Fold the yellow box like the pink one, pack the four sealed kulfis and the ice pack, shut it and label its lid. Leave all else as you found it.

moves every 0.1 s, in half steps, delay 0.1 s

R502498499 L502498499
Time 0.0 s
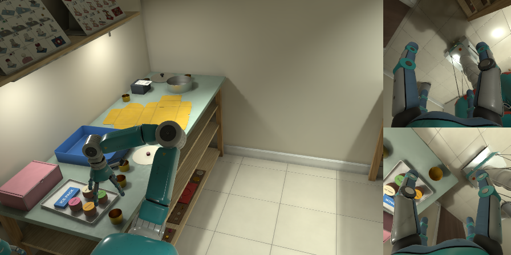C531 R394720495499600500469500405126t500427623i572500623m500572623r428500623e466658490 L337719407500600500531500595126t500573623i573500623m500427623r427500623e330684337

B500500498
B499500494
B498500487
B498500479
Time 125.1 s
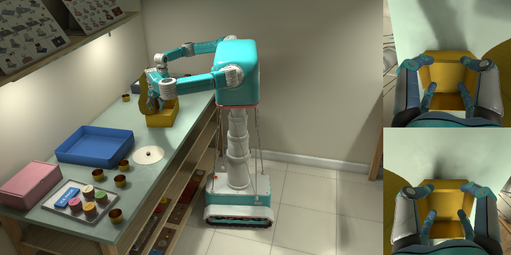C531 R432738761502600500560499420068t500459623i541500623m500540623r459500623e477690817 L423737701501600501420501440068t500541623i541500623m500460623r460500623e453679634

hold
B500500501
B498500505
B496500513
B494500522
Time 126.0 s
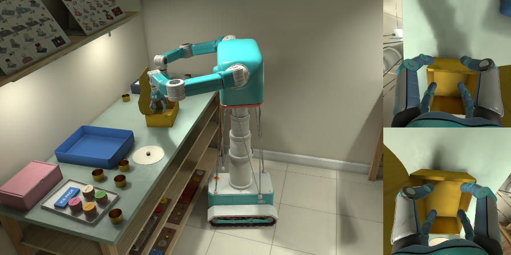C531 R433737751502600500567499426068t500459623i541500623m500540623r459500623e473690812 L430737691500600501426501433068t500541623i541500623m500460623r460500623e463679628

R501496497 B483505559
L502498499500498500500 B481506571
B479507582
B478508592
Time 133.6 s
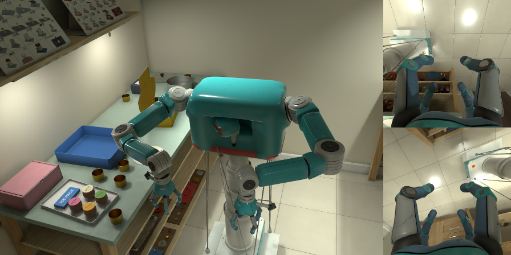C531 R451737489501600501600499504068t500459623i541500623m500540623r459500623e410691546 L527736459500600501541501409068t500541623i541500623m500460623r460500623e598678473

R421498543501556502500 L527492504
R423498542500554500500 L529492505
R423498542500554500500 L531494504
R424500544500556500500 L531494504
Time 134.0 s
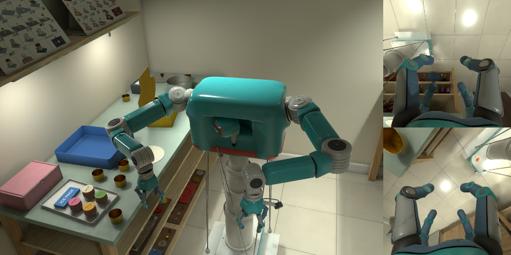C531 R434738498501600500593500463068t500459623i541500623m500540623r459500623e400691559 L533735459499600501542501409068t500541623i541500623m500460623r460500623e603678473

R425500543500556500500 L530492502
R426500540500556500500 L528492503
R426500540501556502500 L529494505
R426500540501556502500 L531494504
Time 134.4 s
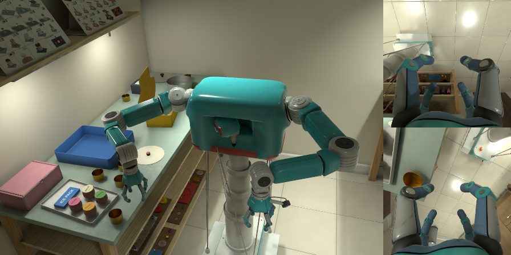C531 R418738507501600500570500428068t500459623i541500623m500540623r459500623e393689573 L539734459499600501541501409068t500541623i541500623m500460623r460500623e610677474

R428500539500554500500 L531494504
R428500539500554500500 L531492504
R428500539500556500500e489478550 L529492505499502498500
R430500540500556500500e491476546 L528494503
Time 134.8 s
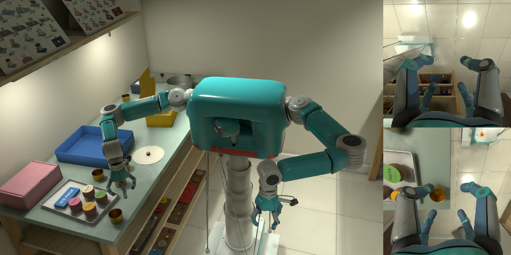C531 R402739515500600500535500406068t500459623i541500623m500540623r459500623e389686585 L545733460499600501541501409068t500541623i541500623m500460623r460500623e616676475

R430502540500556500500 L530494502
R431504537500554500500 L531494504
R431502537501554502500 L531494504
R431502537501556502500 L528494503
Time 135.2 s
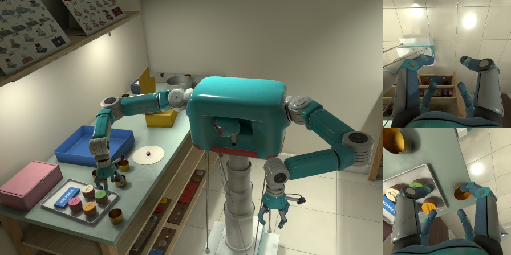C531 R387740523500600500494500400068t500459623i541500623m500540623r459500623e388682595 L552733460500600500541500409068t500541623i541500623m500460623r460500623e622675477

R431502537500556500500 L527492504
R431502537500554500500 L525494503
R431502537500554500500 L523494502
R433502536500556500500 L518494503
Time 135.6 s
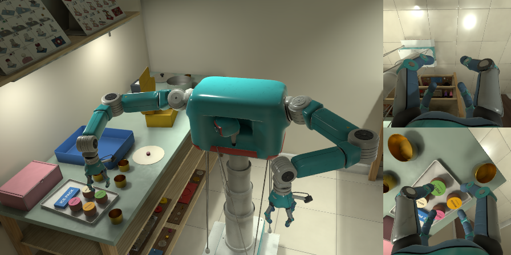C531 R372741531500600500455501411068t500459623i541500623m500540623r459500623e388679601 L557732460500600500541500409068t500541623i541500623m500460623r460500623e627673479

R433502536500556500500 L515496502
R434502538500554500500 L513496501
R441502533499548503500 L511496502
R452502526499538503500 L509496504
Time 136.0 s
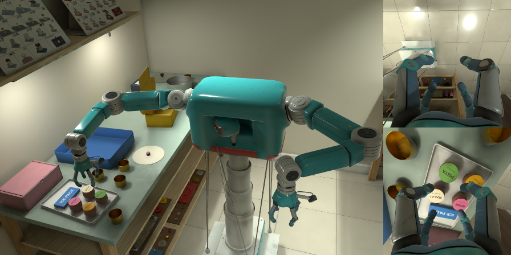C531 R357742539501600500423501437068t500459623i541500623m500540623r459500623e388678604 L560731461500600500541500409068t500541623i541500623m500460623r460500623e630673480

R474500514500522500500 L506496501
R492498505
hold
L501498502
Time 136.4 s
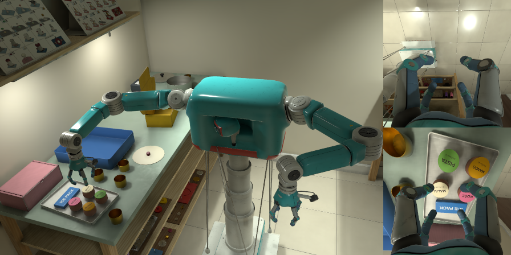C531 R352742542500600500415500448068t500459623i541500623m500540623r459500623e388679604 L561731461500600500541500409068t500541623i541500623m500460623r460500623e631673481

R500500504
R497516514501504502500
R492536524501510502500
R489554528500512500500
R491566527500510500500
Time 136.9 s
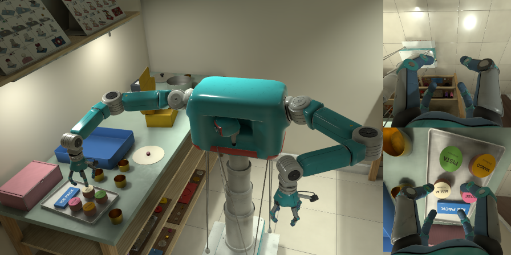C531 R351746544500600501413500451068t500459623i541500623m500540623r459500623e388680606 L561731461500600500541500409068t500541623i541500623m500460623r460500623e631673481

R495570515500506500500
R499568506e502532492
R501554502e502526492
R500538500e503520493
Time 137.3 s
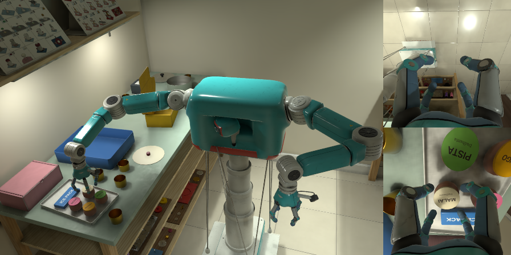C531 R350760548500600501411500455068t500459623i541500623m500540623r459500623e388686605 L561731461500600500541500409068t500541623i541500623m500460623r460500623e631673481

R498518501
hold
hold
hold
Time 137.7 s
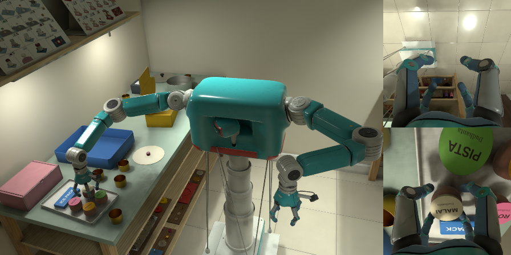C531 R350767548500600501411500455068t500459623i541500623m500540623r459500623e389689604 L561731461500600500541500409068t500541623i541500623m500460623r460500623e631673481

Rt500505500i495500500m500495500r505500500
hold
Rt500505500i495500500m500495500r505500500
Rt500505500i495500500m500494500r505500500
Rt500505500i495500500m500494500r505500500
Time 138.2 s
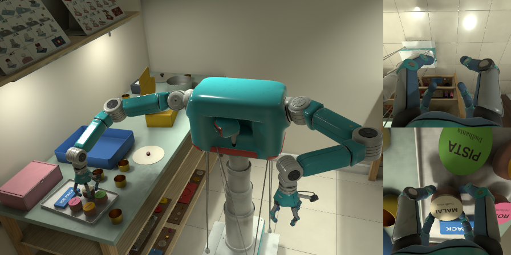C531 R350767548500600501411500455059t500464623i537500623m500536624r463500623e389689604 L561731461500600500541500409068t500541623i541500623m500460623r460500623e631673481

Rt500502500i495500500m500494500r505500500
Ri499500500m500497499r502500500
R501498502t500506498i493500498m500491497r508500498
Rt500511497i486500496m500485495r514500496
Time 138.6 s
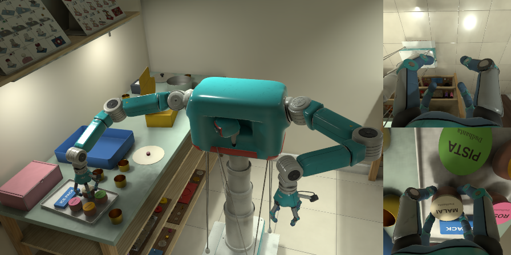C531 R350767548500600501411500455055t500466623i534500624m500533624r466500624e389689604 L561731461500600500541500409068t500541623i541500623m500460623r460500623e631673481

Rt500513496i482500494m500481494r518500494
hold
hold
R501462502i484500495
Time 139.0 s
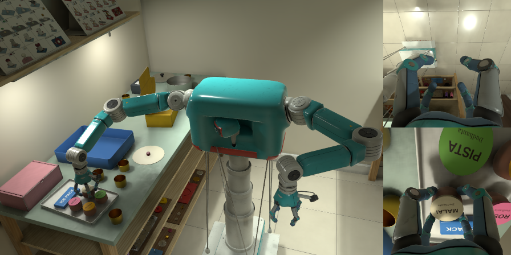C531 R350767548500600501411500455052t500467623i532500623m500532623r467500623e389689604 L561731461500600500541500409068t500541623i541500623m500460623r460500623e631673481

R501426502
R503400501
R511394498500498500500
R535406485500492500500
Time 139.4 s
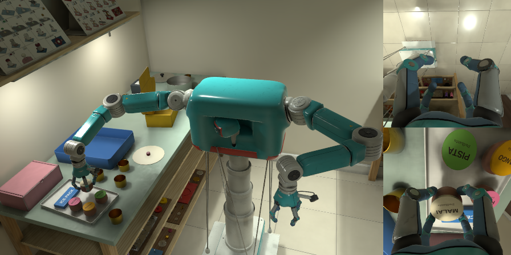C531 R350755548500600500411500455052t500467623i532500623m500532623r467500623e388682607 L561731461500600500541500409068t500541623i541500623m500460623r460500623e631673481

R563428469500488500500
R586454459500484500500
R591474456499482498500
R578486462499484498500
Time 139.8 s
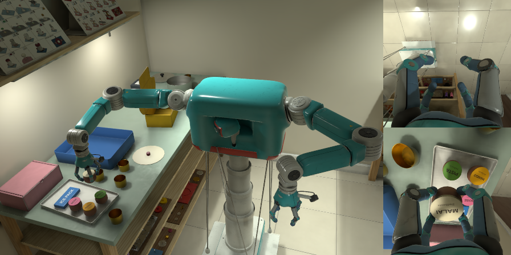C531 R362739542499600500415499448052t500467623i532500623m500532623r467500623e388674609 L561731461500600500541500409068t500541623i541500623m500460623r460500623e631673481

R555488472500488500500
R532492487500494500500
hold
hold
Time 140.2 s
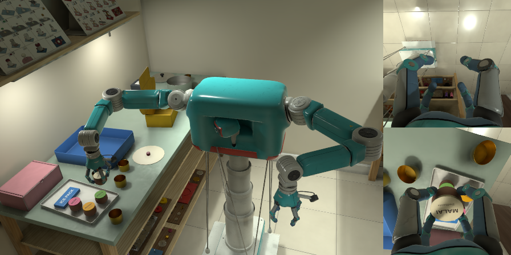C531 R375737535499600500420500441052t500467623i532500623m500532623r467500623e388675606 L561731461500600500541500409068t500541623i541500623m500460623r460500623e631673481

hold
hold
hold
B498500500
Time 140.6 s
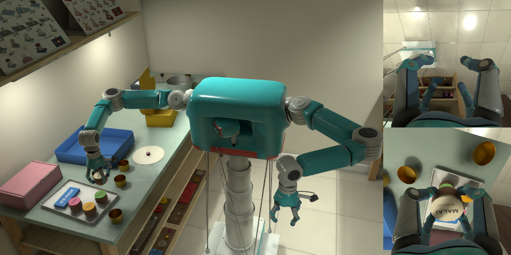C531 R375737535500600500420500441052t500467623i532500623m500532623r467500623e388675606 L561731461500600500541500409068t500541623i541500623m500460623r460500623e631673481

B494500500
B487500500
B480500500
B474500500
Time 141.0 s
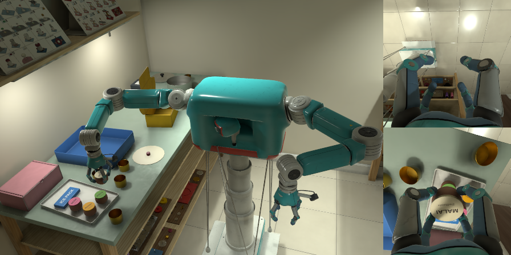C531 R375738538500600500420500441052t500467623i532500623m500532623r467500623e389675609 L562732463500600501541500409068t500541623i541500623m500460623r460500623e632673483

B467500501
B460500501
B455500501
B450500501
